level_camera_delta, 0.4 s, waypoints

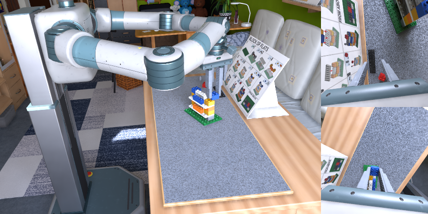R 182 465 972, 0 100 0, -92 0 -40, 30. L 260 532 1286, -1 100 0, -98 -1 -18, 52. Base. Camera 630, -3 47 88, 100 6 0

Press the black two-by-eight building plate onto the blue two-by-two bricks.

R494504556501491501490 L520549527500506499500 B500500500
